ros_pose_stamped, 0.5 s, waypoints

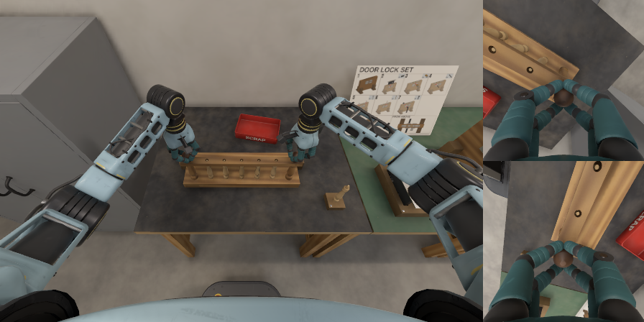R 529 -186 186, 0 0 -100, 94 35 0, 0, tips 19 -7 130, 19 8 130, -19 7 130, -19 -8 130. L 530 183 185, 0 0 -100, -51 86 0, 0, tips 20 7 130, 19 -8 130, -19 -8 130, -19 8 130. Base. Head 0 55. Camera 128 0 731, 57 0 -82, 0 -100 0
right_pose: {position: {x: 0.5293, y: -0.1864, z: 0.1863}, orientation: {x: -0.570, y: -0.822, z: 0.002, w: 0.001}}
right_gripper: {position: 0.0000}
right_thumb: {thumb_x: 0.0194, thumb_y: -0.0069, thumb_z: 0.1296}
right_index: {index_x: 0.0186, index_y: 0.0081, index_z: 0.1304}
right_middle: {middle_x: -0.0186, middle_y: 0.0070, middle_z: 0.1296}
right_ring: {ring_x: -0.0186, ring_y: -0.0078, ring_z: 0.1302}
left_pose: {position: {x: 0.5304, y: 0.1834, z: 0.1854}, orientation: {x: -0.266, y: 0.964, z: 0.001, w: 0.001}}
left_gripper: {position: 0.0000}
left_thumb: {thumb_x: 0.0197, thumb_y: 0.0065, thumb_z: 0.1300}
left_index: {index_x: 0.0186, index_y: -0.0077, index_z: 0.1305}
left_middle: {middle_x: -0.0186, middle_y: -0.0075, middle_z: 0.1299}
left_ring: {ring_x: -0.0186, ring_y: 0.0080, ring_z: 0.1298}
base: {forward: 0.0000, left: 0.0000, turn_left: 0.000}
head: {pan: -0.002, tilt: 0.961}

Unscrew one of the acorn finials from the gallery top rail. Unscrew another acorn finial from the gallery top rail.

right_pose: {position: {x: 0.5286, y: -0.1872, z: 0.1876}, orientation: {x: 0.026, y: -1.000, z: 0.001, w: 0.001}}
right_thumb: {thumb_x: 0.0190, thumb_y: -0.0026, thumb_z: 0.1268}
right_index: {index_x: 0.0186, index_y: -0.0038, index_z: 0.1245}
right_middle: {middle_x: -0.0186, middle_y: -0.0023, middle_z: 0.1250}
right_ring: {ring_x: -0.0186, ring_y: 0.0028, ring_z: 0.1252}
left_pose: {position: {x: 0.5296, y: 0.1833, z: 0.1866}, orientation: {x: -0.785, y: 0.619, z: 0.002, w: 0.001}}
left_thumb: {thumb_x: 0.0190, thumb_y: 0.0006, thumb_z: 0.1275}
left_index: {index_x: 0.0186, index_y: 0.0037, index_z: 0.1252}
left_middle: {middle_x: -0.0186, middle_y: 0.0023, middle_z: 0.1255}
left_ring: {ring_x: -0.0186, ring_y: -0.0020, ring_z: 0.1250}
base: {forward: -0.0001, left: -0.0001, turn_left: 0.000}
head: {pan: 0.000, tilt: 0.959}
